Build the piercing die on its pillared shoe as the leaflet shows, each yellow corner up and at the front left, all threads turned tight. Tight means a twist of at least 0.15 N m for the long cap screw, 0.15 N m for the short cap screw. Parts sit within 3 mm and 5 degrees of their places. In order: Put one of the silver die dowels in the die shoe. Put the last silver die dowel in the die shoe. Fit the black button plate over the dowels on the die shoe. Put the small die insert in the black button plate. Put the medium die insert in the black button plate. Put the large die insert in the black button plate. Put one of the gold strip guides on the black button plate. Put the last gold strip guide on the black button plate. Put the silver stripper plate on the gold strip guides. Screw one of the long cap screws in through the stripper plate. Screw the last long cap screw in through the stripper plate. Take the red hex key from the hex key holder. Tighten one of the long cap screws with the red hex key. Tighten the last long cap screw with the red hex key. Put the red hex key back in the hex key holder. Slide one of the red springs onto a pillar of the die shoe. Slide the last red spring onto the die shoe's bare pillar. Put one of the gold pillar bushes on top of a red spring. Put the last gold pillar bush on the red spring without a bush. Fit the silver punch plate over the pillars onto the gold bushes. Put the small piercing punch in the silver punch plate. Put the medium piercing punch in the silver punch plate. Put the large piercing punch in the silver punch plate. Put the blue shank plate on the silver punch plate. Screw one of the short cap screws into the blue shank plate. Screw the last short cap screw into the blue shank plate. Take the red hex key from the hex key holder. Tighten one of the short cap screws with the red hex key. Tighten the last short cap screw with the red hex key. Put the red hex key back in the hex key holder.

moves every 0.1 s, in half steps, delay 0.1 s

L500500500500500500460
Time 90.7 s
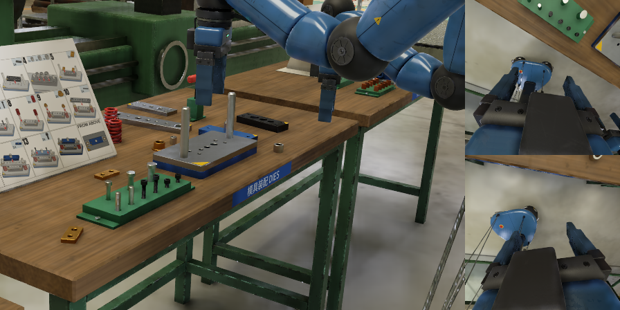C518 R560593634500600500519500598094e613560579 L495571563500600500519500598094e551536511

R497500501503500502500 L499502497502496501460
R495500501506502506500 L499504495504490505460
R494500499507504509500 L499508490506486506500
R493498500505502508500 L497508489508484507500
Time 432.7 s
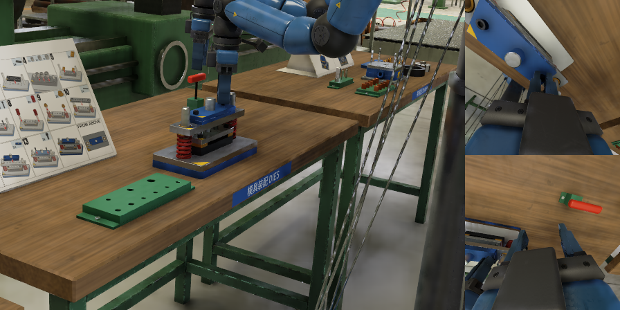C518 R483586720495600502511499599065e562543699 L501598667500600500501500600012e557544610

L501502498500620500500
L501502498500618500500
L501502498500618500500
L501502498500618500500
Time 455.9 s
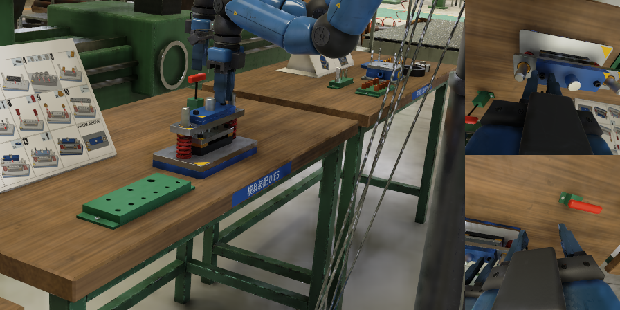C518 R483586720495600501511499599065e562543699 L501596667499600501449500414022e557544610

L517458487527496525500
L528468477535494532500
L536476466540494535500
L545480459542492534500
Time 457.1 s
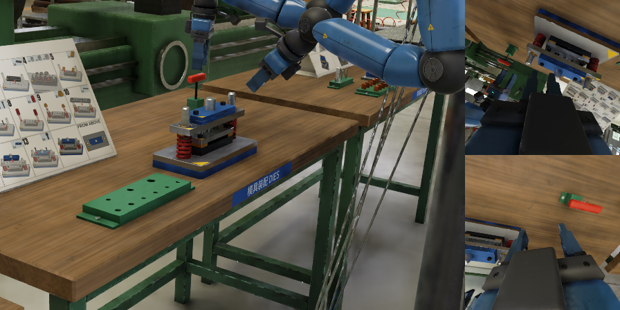C518 R483586720495600501511499599065e562543699 L519582652450569552450527417022e602549563

L500500500
hold
B499499500
B497496502
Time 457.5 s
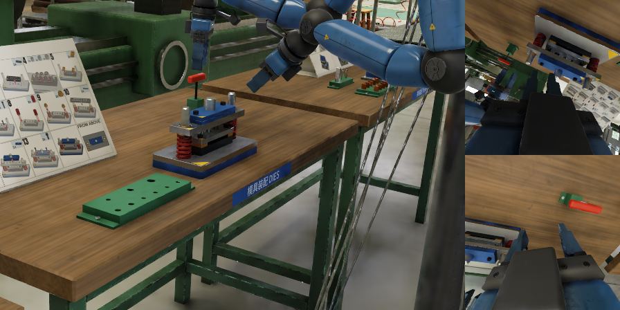C518 R483586720495600501511499599065e562543699 L519582652450568553450527418022e603549562

B494489507
B490480512
B486473517
B483467520
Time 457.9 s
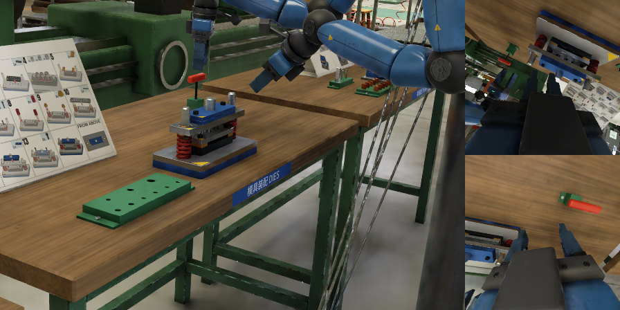C518 R484586721496600502509499600065e563543702 L521582653449568552452528417022e607549567

B480463522
B479461524
B480461525
B481462524
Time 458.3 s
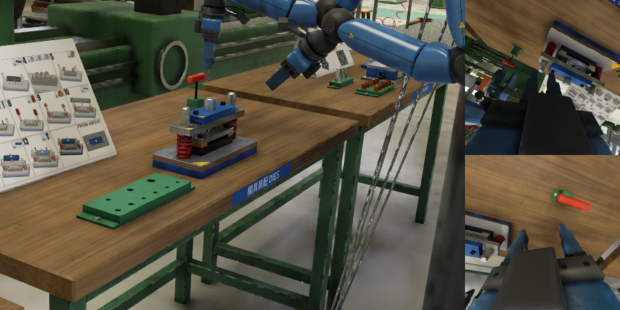C518 R490586728495600501503499600065e569543713 L531582662445568548458527414022e622549581

B482466521
B484471518
B488477515
B492484510
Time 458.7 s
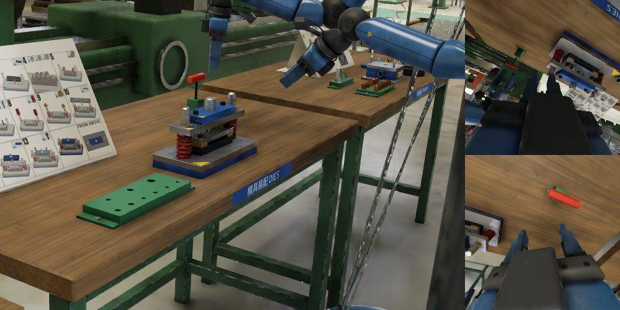C518 R494586733495600501496499600065e574543724 L539582671442568544464527411022e636549595

B496492505
hold
hold
hold
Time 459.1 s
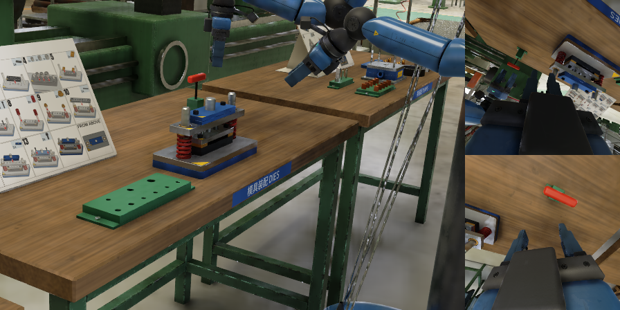C518 R495586735495600500494499600065e575543727 L542582674441568543465527410022e639549600

hold
hold
R497496510500486500475
R486494515501470498500
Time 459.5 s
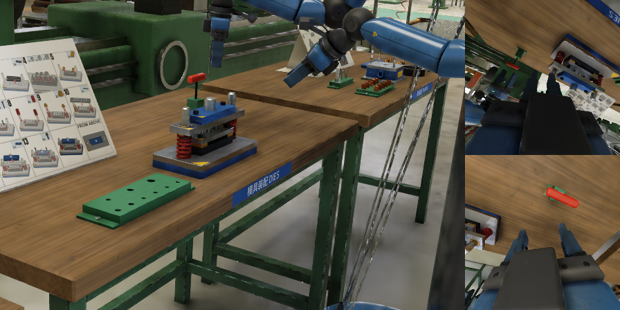C518 R494586734495600501494499600065e575543727 L541582673441568543465527410022e639549600

R475494522502450497500
R469496528502434497500
R466498534502424497500
R464504537501420498500
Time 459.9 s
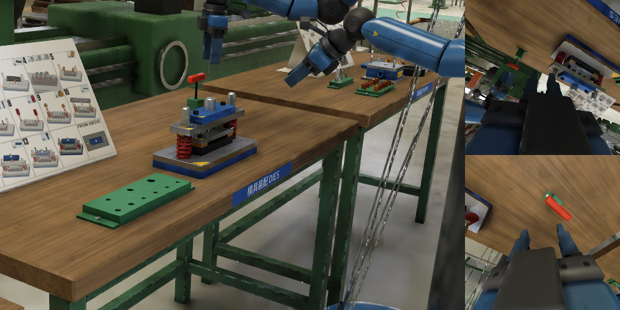C518 R490585739497600500459499591050e570540729 L541582673441568543465527410022e639549600

R468514535501426498500
R476522530501438498500
R484528519501460498500
R490530508501482498500
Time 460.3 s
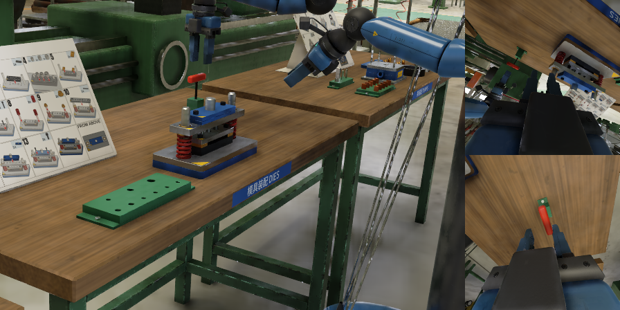C518 R483588747499600500417500556040e562534733 L541582673441568543465527410022e639549600

R496524502
R499512502
R500504500
hold
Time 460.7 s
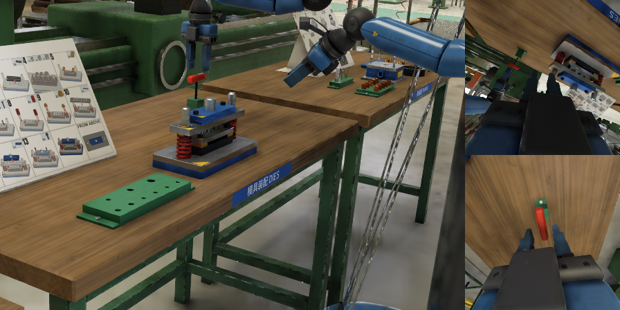C518 R481594748500600500413500549040e560533734 L541582673441568543465527410022e639549600

hold
hold
hold
R499500497
hold
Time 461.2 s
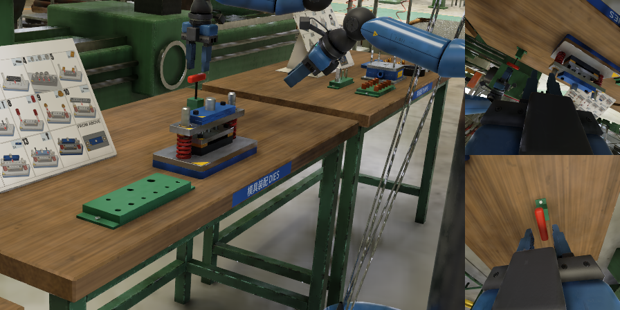C518 R481594748500600500413500549040e560533734 L541582673441568543465527410022e639549600

hold
hold
R499510497
R499522495499498502500
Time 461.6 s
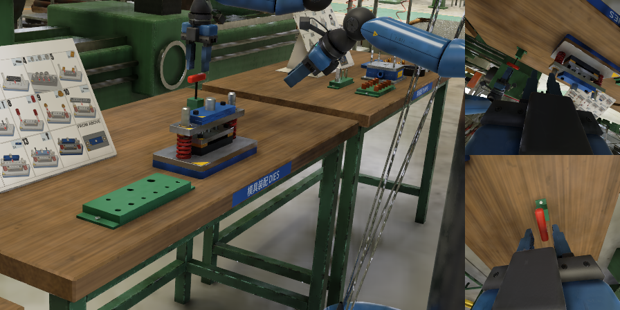C518 R481594748500600500413500549040e560533734 L541582673441568543465527410022e639549600

R499540495
R499554497
R500560500
R500560500
